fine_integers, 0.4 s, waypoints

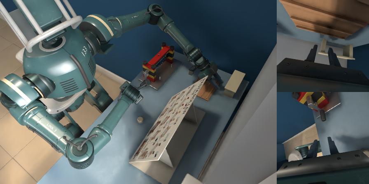R 246 166 100, -42 49 -76, 86 -4 -50, 32. L 584 476 57, 77 1 -64, -1 100 0, 36. Base. Camera 696 -306 950, -39 46 -80, 81 58 -7
24632,16616,10027,-18719,-15607,157,3231,58397,47604,5717,-115,22699,35,3641,0,0,0

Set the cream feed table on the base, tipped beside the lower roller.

24629,16623,10063,-18714,-15606,155,3231,62959,48166,2379,-75,22759,108,3642,9,13,1
